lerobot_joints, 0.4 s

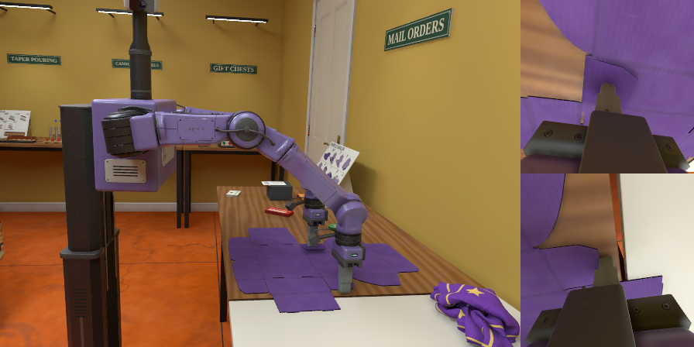R joints 99 -4 -9 50 25 -57 5, 633 -258 813, 1 -4 -100, 11 -99 4, 0. L joints 92 1 46 52 -36 -65 63, 600 45 821, 1 -6 -100, 12 -99 6, 0. Torso joints 785. Base. Camera 343 -1230 1306, 6 98 -19, 100 -5 4
{"right_j1.pos": 98.7, "right_j2.pos": -4.4, "right_j3.pos": -9.3, "right_j4.pos": 49.9, "right_j5.pos": 25.4, "right_j6.pos": -57.4, "right_j7.pos": 5.4, "right_grip.pos": 0, "left_j1.pos": 92.1, "left_j2.pos": 1.0, "left_j3.pos": 45.6, "left_j4.pos": 51.8, "left_j5.pos": -36.4, "left_j6.pos": -65.4, "left_j7.pos": 63.2, "left_grip.pos": 0, "t1.pos": 785.5, "forward.pos": 0.0, "left.pos": 0.0, "turn_left.pos": 0.0}

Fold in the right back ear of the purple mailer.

{"right_j1.pos": 102.1, "right_j2.pos": 2.2, "right_j3.pos": -2.2, "right_j4.pos": 50.9, "right_j5.pos": 30.1, "right_j6.pos": -62.5, "right_j7.pos": 0.0, "right_grip.pos": 0, "left_j1.pos": 91.4, "left_j2.pos": 0.8, "left_j3.pos": 45.8, "left_j4.pos": 51.1, "left_j5.pos": -36.3, "left_j6.pos": -65.2, "left_j7.pos": 62.6, "left_grip.pos": 0, "t1.pos": 785.1, "forward.pos": 0.0, "left.pos": 0.0, "turn_left.pos": 0.0}
